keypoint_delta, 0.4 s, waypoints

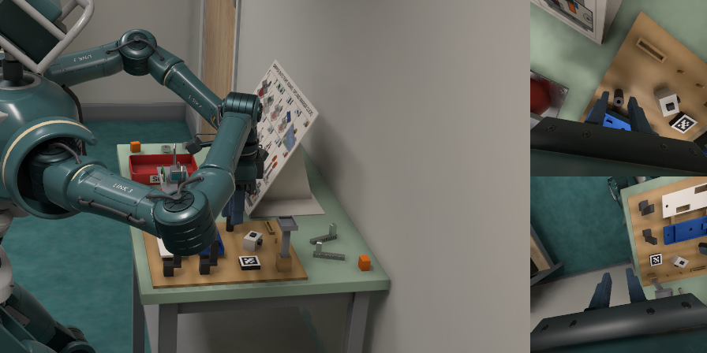R -6 740 1450, 0 100 0, -20 1 98, 26. L -18 892 1736, -1 100 -1, 51 0 -86, 34. Base. Camera 930, 3 41 91, 100 -7 0

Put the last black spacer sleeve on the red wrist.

R500500500 L499509500502500500502500500 B500500500
